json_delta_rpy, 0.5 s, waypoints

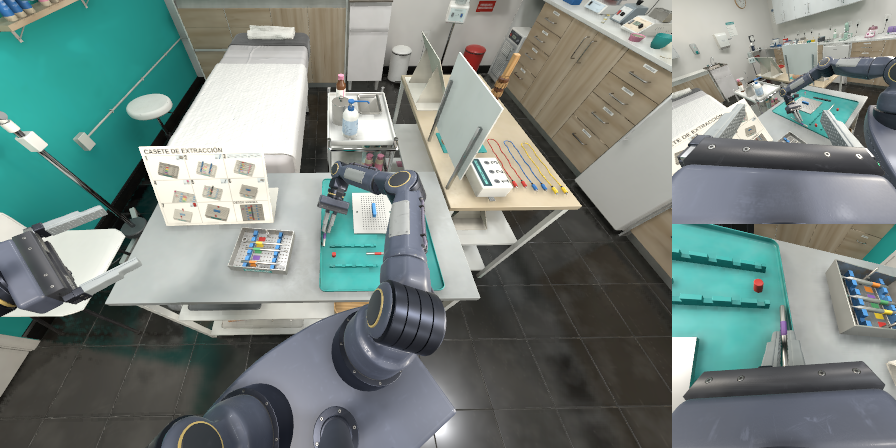R 482 -271 24, -48 62 -63, 54 77 34, 9. L 413 174 436, 25 -96 -16, -94 -20 -27, 110. Base. Head -32 55. Camera 33 -38 784, 49 -30 -82, -52 -85 0

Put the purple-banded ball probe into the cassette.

{"right": {"position": {"x": 0.6, "y": 4.9, "z": 29.0}, "rotation": {"roll": 0.1, "pitch": -0.3, "yaw": -1.6}, "grip": 0.00}, "left": {"position": {"x": 0.5, "y": -0.1, "z": 0.0}}, "base": {"forward": 0.0, "left": -0.1, "turn_left": 0.0}}
